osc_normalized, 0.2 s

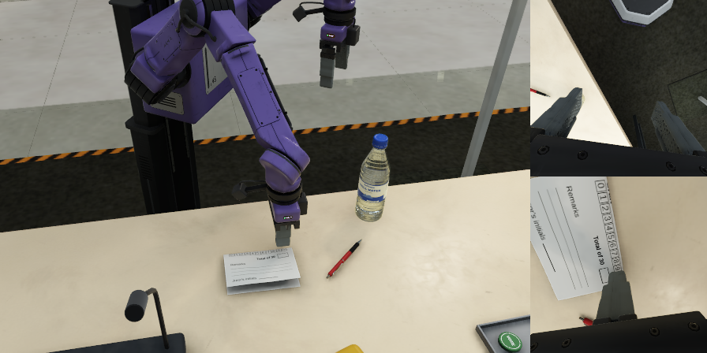R 499 -429 42, 0 0 -100, -55 84 0, 0. L 480 -95 273, 0 0 -100, 0 100 0, 94. Camera 794 -1143 821, -33 71 -62, 91 42 0

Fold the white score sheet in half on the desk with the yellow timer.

[0.001, 0.014, -0.069, 0.000, 0.000, 0.000, 1.00, 0.000, 0.000, 0.000, 0.000, 0.000, 0.000, -1.00]
